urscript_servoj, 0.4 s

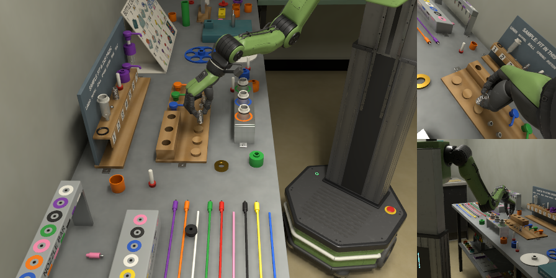R joints 16 19 87 -71 30, 569 -332 101, 0 0 -100, 86 -50 0, 13, tips 15 34 125, 24 61 125, 7 62 125, -10 42 56. Torso joints 815. Base. Camera 1361 428 857, -58 -53 -62, -66 75 -3
servoj([0.2861, 0.3239, 1.5193, -1.2434, 0.5238])
rq_move(221)
set_thumb([0.015, 0.034, 0.125])
set_index([0.024, 0.061, 0.125])
set_middle([0.007, 0.062, 0.125])
set_ring([-0.010, 0.042, 0.056])
set_torso([0.815])
set_base([0.000, 0.000, 0.0000])

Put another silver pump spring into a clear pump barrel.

servoj([0.0544, 0.3733, 2.0118, -1.5332, 0.6436])
rq_move(254)
set_thumb([0.016, 0.043, 0.122])
set_index([0.023, 0.055, 0.124])
set_middle([0.006, 0.058, 0.123])
set_base([0.000, 0.000, 0.0002])
